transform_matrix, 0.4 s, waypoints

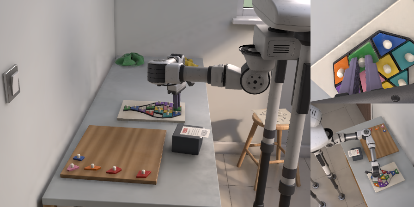R 506 -430 42, -3 1 -100, 43 90 -1, 11. Base. Camera 579 1520 851, 2 -92 -38, -100 -2 2
matrix: -0.900 0.435 -0.034 0.506 0.435 0.901 0.010 -0.430 0.035 -0.006 -0.999 0.042; gripper: 0.011
base: 0.000 0.000 0.000

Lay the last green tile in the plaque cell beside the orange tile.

matrix: -0.901 0.433 -0.035 0.506 0.433 0.901 0.012 -0.430 0.036 -0.004 -0.999 0.032; gripper: 0.006
base: -0.001 0.000 0.000
